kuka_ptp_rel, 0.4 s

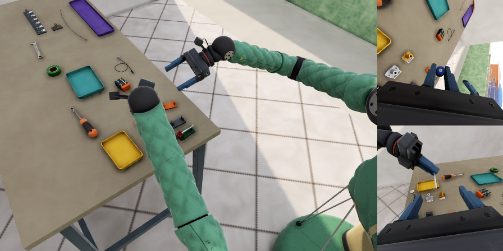R joints 12 61 7 122 -113 50 -5, 748 -475 991, 87 37 -33, 44 -88 17, 91. L joints 79 -2 -67 71 -100 56 50, 863 -404 983, 18 -78 -61, -36 -62 69, 20. Torso joints 511. Camera 719 282 1646, -2 -63 -78, -100 3 0

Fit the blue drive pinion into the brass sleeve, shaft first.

R: PTP_REL {A1 -4.97, A2 6.37, A3 7.55, A4 -4.61, A5 18.29, A6 10.58, A7 -6.41}
R: GRIP(110.0)
L: PTP_REL {A1 2.76, A2 -0.18, A3 -6.04, A4 0.91, A5 -10.05, A6 -1.36, A7 -1.17}
L: GRIP(0.0)
